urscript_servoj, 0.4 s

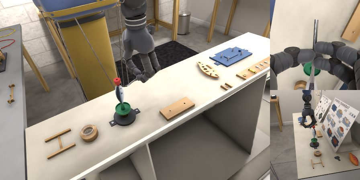R joints 98 18 -112 114 -69 -1 166, 623 14 134, 0 -1 -100, 95 31 0, 0, tips 0 -12 158, 15 9 160, -15 8 160. Torso joints 829. Base. Camera 1037 -197 484, -68 30 -66, 48 87 -10
servoj([1.7165, 0.3220, -1.9598, 1.9940, -1.2110, -0.0185, 2.8999])
rq_move(255)
set_thumb([0.000, -0.012, 0.158])
set_index([0.015, 0.009, 0.160])
set_middle([-0.015, 0.008, 0.160])
set_torso([0.829])
set_base([0.000, 0.000, 0.0000])

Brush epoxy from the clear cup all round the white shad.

servoj([1.7133, 0.3199, -1.9605, 1.9929, -1.2094, -0.0244, 2.9004])
rq_move(254)
set_thumb([0.000, -0.004, 0.154])
set_index([0.015, 0.002, 0.156])
set_middle([-0.015, 0.001, 0.156])
set_base([0.000, 0.000, 0.0002])
